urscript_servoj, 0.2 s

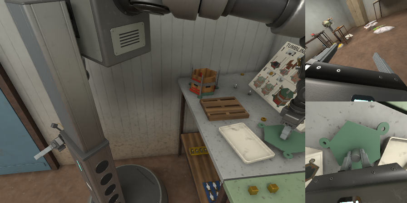R joints 74 59 -121 66 -45 8 24, 448 -603 893, 0 0 -100, -98 19 0, 25. L joints -4 -4 137 17 58 39 -159, -284 218 748, -99 -1 -14, 8 77 -63, 110. Torso joints 930. Base. Camera -263 -580 1422, 57 59 -57, 70 -72 -5
servoj([1.2868, 1.0328, -2.1164, 1.1579, -0.7843, 0.1468, 0.4251]) # right
rq_move(198) # right
servoj([-0.0713, -0.0686, 2.3902, 0.2903, 1.0195, 0.6780, -2.7791]) # left
rq_move(0) # left
set_torso([0.930])
set_base([0.000, 0.000, 0.0000])

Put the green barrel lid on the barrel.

servoj([1.3832, 1.0682, -2.0918, 1.3003, -0.8879, 0.0780, 0.4769]) # right
rq_move(255) # right
servoj([-0.0721, -0.0649, 2.4070, 0.2904, 1.0061, 0.6899, -2.7967]) # left
set_base([0.000, 0.000, 0.0001])
